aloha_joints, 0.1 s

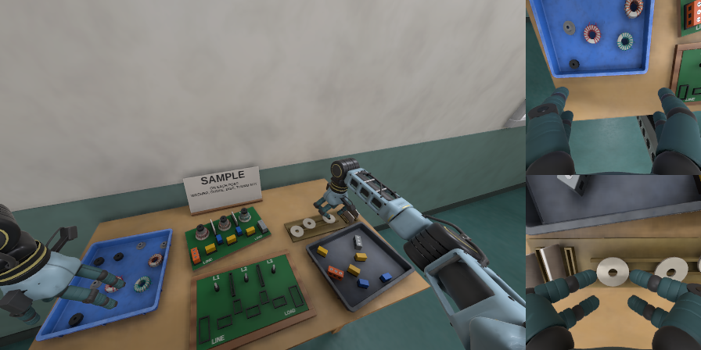R joints 56 42 -47 63 60 -95 -86, 566 -375 43, 0 0 -100, -11 99 0, 34, tips 19 -25 110, 19 25 110, -19 25 110, -19 -25 110. L joints 133 88 -125 132 -84 95 -47, 346 323 175, 0 0 -100, 0 -100 0, 112, tips 19 66 131, 19 -66 131, -19 -66 131, -19 66 131. Torso joints 650. Base. Camera 139 -16 587, 80 -15 -58, -19 -98 0
[2.316, 1.544, -2.184, 2.298, -1.470, 1.657, -0.818, 1.00, 0.019, 0.066, 0.131, 0.019, -0.066, 0.131, -0.019, -0.066, 0.131, -0.019, 0.066, 0.131, 0.983, 0.738, -0.817, 1.100, 1.047, -1.650, -1.502, 0.31, 0.019, -0.025, 0.110, 0.019, 0.025, 0.110, -0.019, 0.025, 0.110, -0.019, -0.025, 0.110, 0.650, 0.000, 0.000, 0.000]

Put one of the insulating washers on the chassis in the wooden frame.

[2.316, 1.542, -2.183, 2.296, -1.469, 1.657, -0.818, 1.00, 0.019, 0.066, 0.131, 0.019, -0.066, 0.131, -0.019, -0.066, 0.131, -0.019, 0.066, 0.131, 0.983, 0.738, -0.817, 1.100, 1.047, -1.651, -1.503, 0.30, 0.019, -0.026, 0.110, 0.019, 0.025, 0.110, -0.019, 0.025, 0.110, -0.019, -0.025, 0.110, 0.650, 0.000, 0.000, 0.000]
